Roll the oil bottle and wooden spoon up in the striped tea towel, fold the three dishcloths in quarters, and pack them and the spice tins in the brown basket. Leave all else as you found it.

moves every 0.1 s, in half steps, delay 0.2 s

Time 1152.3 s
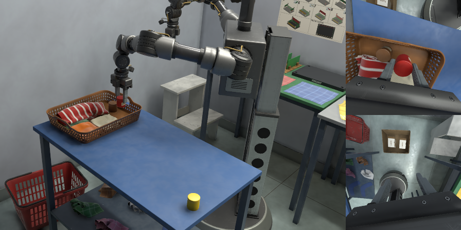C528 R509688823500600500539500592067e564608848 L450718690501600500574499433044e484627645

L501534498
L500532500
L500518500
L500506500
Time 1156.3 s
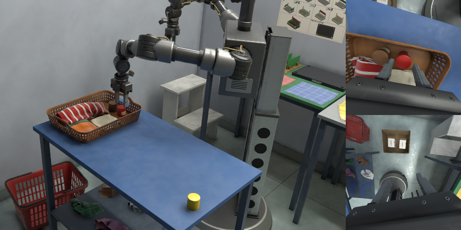C528 R509688823500600500539500592067e564608848 L450722690500600500574500433051e483630644

L502462492
L500476496
hold
hold
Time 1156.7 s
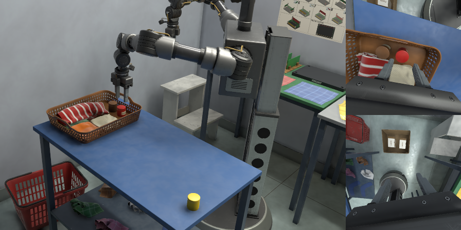C528 R509688823500600500539500592067e564608848 L450714689500600500574500433051e484625641

L514492465500500500511
L531484430
L537478413e510472401
L539482414e518460412
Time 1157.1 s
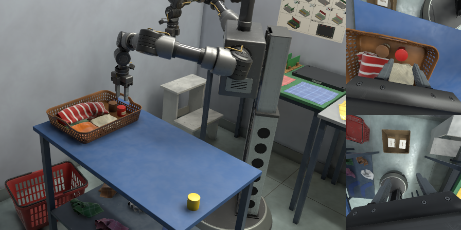C528 R509688824500600500539500592067e564608848 L451713686500600500574500433051e484624638

L532494420e518470424
L526506423498502499500
L521512423
L520514420
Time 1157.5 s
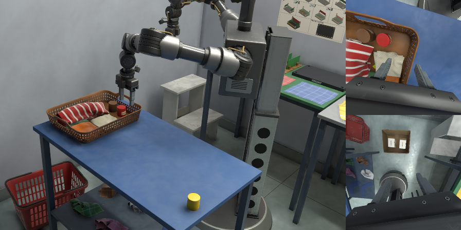C528 R509688823500600500539500592067e564608848 L459709668500600500574501433062e487617618

L521514418501502498500
L523514419
L525516420
L527518419
